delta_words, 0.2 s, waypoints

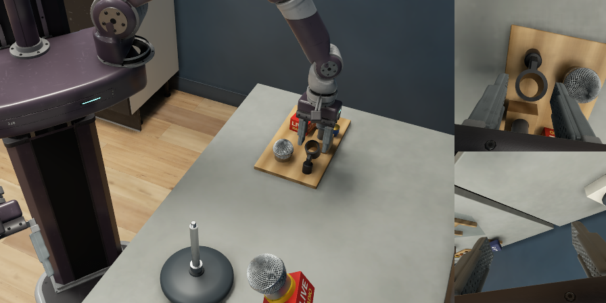R -334 692 482, 38 69 -61, 85 0 52, 94. L 212 830 990, -3 100 -6, -90 0 44, 52. Base. Camera 921, 0 66 75, 100 0 0

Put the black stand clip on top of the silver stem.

R right 0 tipaway 0 L down 22 tipaway 0
